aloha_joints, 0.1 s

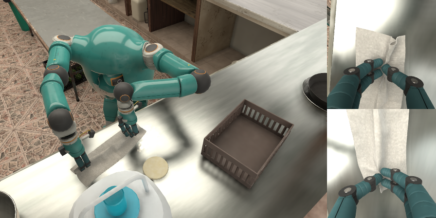R joints 129 11 -74 20 95 -95 -15, 640 57 40, 4 5 -100, 61 79 6, 0, tips 0 -7 144, 12 6 146, -12 6 146. L joints 110 74 -66 116 -77 94 127, 454 189 18, -1 -1 -100, 52 86 -1, 0, tips 0 9 146, 12 -5 148, -12 -4 147. Torso joints 386. Camera 1063 426 816, -69 -11 -71, -15 99 0
[1.923, 1.290, -1.156, 2.016, -1.349, 1.646, 2.214, 0.00, 0.000, 0.009, 0.146, 0.012, -0.005, 0.148, -0.012, -0.004, 0.147, 2.250, 0.184, -1.284, 0.343, 1.654, -1.664, -0.265, 0.00, 0.000, -0.007, 0.144, 0.012, 0.006, 0.146, -0.012, 0.006, 0.146, 0.386]

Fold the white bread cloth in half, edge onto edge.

[1.932, 1.291, -1.151, 2.014, -1.339, 1.655, 2.215, 0.00, 0.000, -0.002, 0.142, 0.012, 0.003, 0.144, -0.012, 0.004, 0.144, 2.250, 0.186, -1.284, 0.346, 1.654, -1.664, -0.263, 0.00, 0.000, -0.005, 0.143, 0.012, 0.004, 0.145, -0.012, 0.004, 0.145, 0.386]
